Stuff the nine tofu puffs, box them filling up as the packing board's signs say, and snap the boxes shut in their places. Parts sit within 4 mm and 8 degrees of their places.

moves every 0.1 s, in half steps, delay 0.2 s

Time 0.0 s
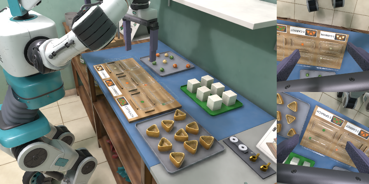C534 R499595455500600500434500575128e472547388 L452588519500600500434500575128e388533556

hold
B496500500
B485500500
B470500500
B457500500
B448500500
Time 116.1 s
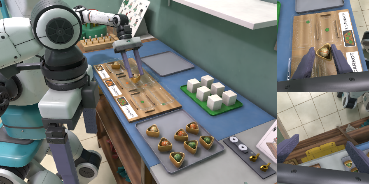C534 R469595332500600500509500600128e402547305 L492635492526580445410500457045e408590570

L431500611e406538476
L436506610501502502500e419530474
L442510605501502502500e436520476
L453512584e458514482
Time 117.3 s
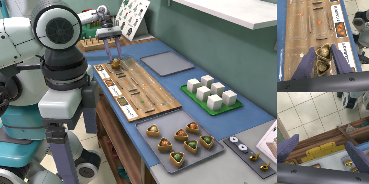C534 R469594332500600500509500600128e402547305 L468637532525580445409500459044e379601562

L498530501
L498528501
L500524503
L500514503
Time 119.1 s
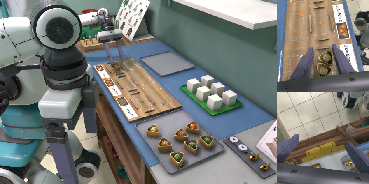C534 R469595332500600500509500600128e402546305 L476635524528580447411500454049e384599564

L593506411499476498500
L594506410499476498500
L594506410499476498500
L594506410499474498500
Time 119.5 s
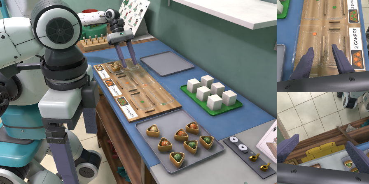C534 R469594332500600500509500600128e402547305 L496636505536580453420500440049e404592569

L586508406499474498500
L579506399499474498500
L560502391500474497500e633462453
L539500384500474497500e628460440
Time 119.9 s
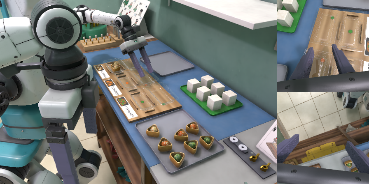C534 R469594332500600500509500600128e402547305 L514637484544580460433500426049e434583566

L514496381499474498500e621460422
L492494378500474500500
L471492381499476498500
L458492383499476498500
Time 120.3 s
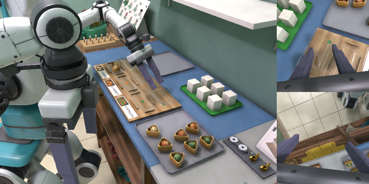C534 R469595332500600500509500600128e402547305 L519637461550580468447500416049e461574549

L455494386499476498500e588474362
L460500382500478500500e574474347
L478514386498480501500e554492345
L495528392498482501500e537510358
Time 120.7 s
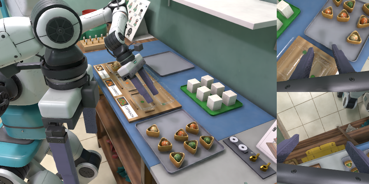C534 R469594332500600500509500600128e402546305 L510635435556580478462501407049e481569519

L507532417498488501500
L510526444499492498500
L509516473499496498500
hold
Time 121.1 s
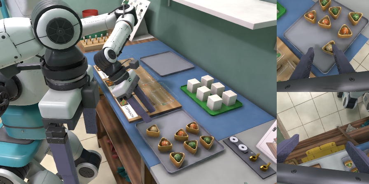C534 R469595332500600500509500600128e402546305 L510641414558580485474500403049e486572495

hold
hold
hold
L506514501
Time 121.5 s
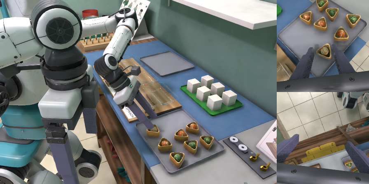C534 R469594332500600500509500600128e402547305 L510642412558580485475500403049e486572494

L512528499
L512532496500502500500
L509528495
L506516498
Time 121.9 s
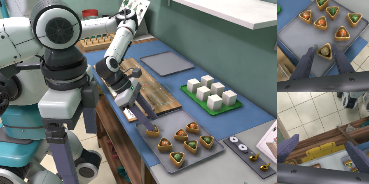C534 R469595332500600500509500600128e402547305 L512646412558580485475500403049e487575494

hold
L500500500
hold
L500500500500500500497
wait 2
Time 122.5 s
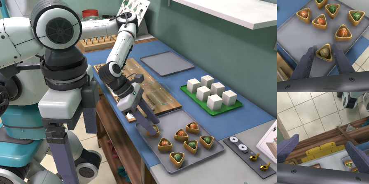C534 R469595332500600500509500600128e402547305 L513649412558580485474500403049e487577494

hold
hold
hold
hold
hold
L500500500500500500497
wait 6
L500474503
L499446511
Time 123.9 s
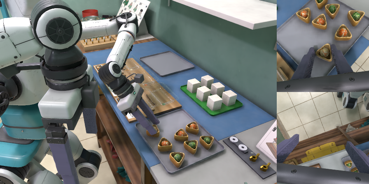C534 R469594332500600500509500600128e402547305 L513649412558580485474500403045e487577494

L500432540500506500500e488456557
L506434571500512500500
L512460601500516500500
L516488619498518501500
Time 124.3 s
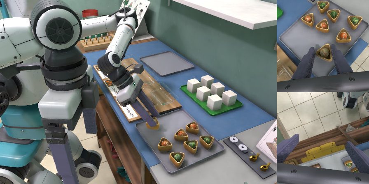C534 R469595332500600500509500600128e402547305 L513637418558580483471500404044e484569506

L518502628501518502500e434516657
L519504629501518502500e416518643
L518504628500520500500e398524634
L514504630500522500500e385530619
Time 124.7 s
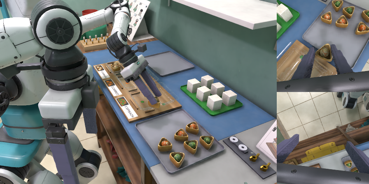C534 R469594332500600500509500600128e402547305 L517634444555580475458500409044e470572539

L506502632502522499500
L496500629502522499500
L480500629503522500500
L465502625501522502500
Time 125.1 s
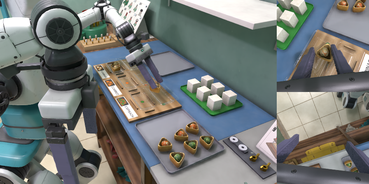C534 R469595332500600500509500600128e402547305 L518635472550580466444500417044e443580562

L447502619501524502500
L431500611503524500500
L417498602502524499500e377544504
L405500593501524502500e380550494
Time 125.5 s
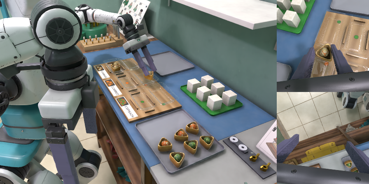C534 R469595332500600500509500600128e402547305 L509635499543580457430499428044e414588570

L396500585501524502500
L393500580501522502500
L392500583502522503500
L395502586502522503500e430528471
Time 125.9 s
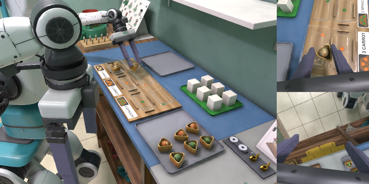C534 R469594332500600500509500600128e402546305 L488634519536579450419500441044e389598566

L408506594502520503500e449522476
L425510596501518502500e473512485
L447514581502514503500e491502495
L469512562502510503500
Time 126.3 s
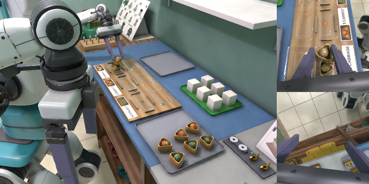C534 R469594332500600500509500600128e402547305 L465635541528579445411500455044e376603560

L487508533
L496504511
hold
hold
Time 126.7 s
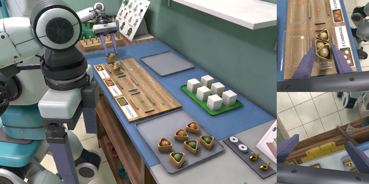C534 R469594332500600500509500600128e402547305 L461636549525579444409500459044e376603560

L501502502
L501514502
L500526500
L500530500
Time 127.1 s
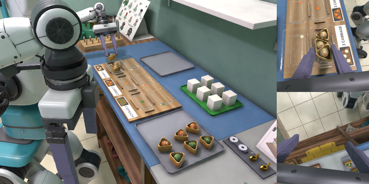C534 R469595332500600500509500600128e402547305 L461638549524580445409499459044e376602560

L500528500
L502528499
L500524497
L500514497
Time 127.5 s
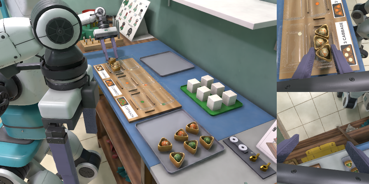C534 R469595332500600500509500600128e402547305 L461645549524580445409499459044e375603560

L500504500
Le502508499
hold
hold
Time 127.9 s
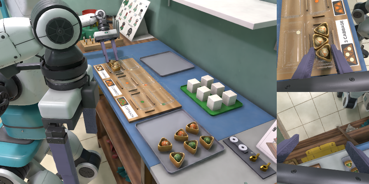C534 R469594332500600500509500600128e402547305 L461646549525580445409500459044e375604559

L500500500500500500505
hold
hold
hold
L500496500
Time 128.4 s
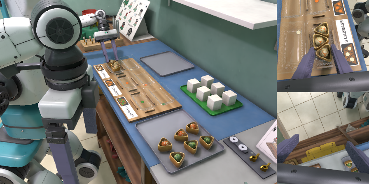C534 R469594332500600500509500600128e402547305 L461646549525580445409500459050e375604559

L502476496
L506454485
L524448459
L542452430500498500500e525496513
